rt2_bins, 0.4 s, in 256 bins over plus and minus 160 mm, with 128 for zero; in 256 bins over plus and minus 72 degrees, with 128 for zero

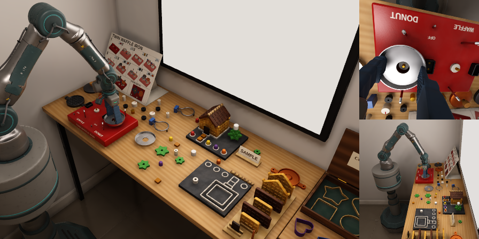R 521 26 82, 0 13 -99, 6 99 13, 70. Base. Camera -124 -1199 1139, 52 57 -63, 74 -67 0

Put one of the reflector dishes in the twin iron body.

0 127 129 121 127 128 128 23 128 128 128
